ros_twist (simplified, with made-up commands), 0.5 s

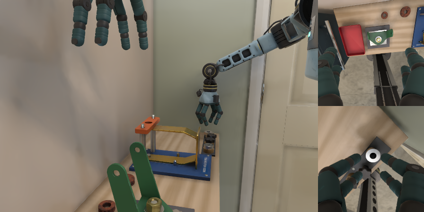R 377 -526 81, 0 1 -100, -68 -73 -1, 32, tips 18 -24 131, 19 24 131, -19 25 131, -19 -24 131. L 428 141 379, 0 0 -100, 0 -100 0, 112, tips 19 66 131, 19 -66 131, -19 -66 131, -19 66 131. Base. Camera 227 471 349, 35 -91 -20, -93 -36 1

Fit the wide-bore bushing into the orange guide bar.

right_twist: {linear: {x: -0.003, y: -0.004, z: -0.015}, angular: {x: 0.00, y: 0.00, z: 0.00}}
right_gripper: {position: 0.033}
right_thumb: {thumb_x: 0.000, thumb_y: 0.000, thumb_z: 0.000}
right_index: {index_x: 0.000, index_y: 0.000, index_z: 0.000}
right_middle: {middle_x: 0.000, middle_y: 0.000, middle_z: 0.000}
right_ring: {ring_x: 0.000, ring_y: 0.000, ring_z: 0.000}
left_twist: {linear: {x: 0.000, y: 0.000, z: 0.000}, angular: {x: 0.00, y: 0.00, z: 0.00}}
left_gripper: {position: 0.112}
left_thumb: {thumb_x: 0.000, thumb_y: 0.000, thumb_z: 0.000}
left_index: {index_x: 0.000, index_y: 0.000, index_z: 0.000}
left_middle: {middle_x: 0.000, middle_y: 0.000, middle_z: 0.000}
left_ring: {ring_x: 0.000, ring_y: 0.000, ring_z: 0.000}
cmd_vel: {linear: {x: 0.000, y: 0.000}, angular: {z: 0.000}}
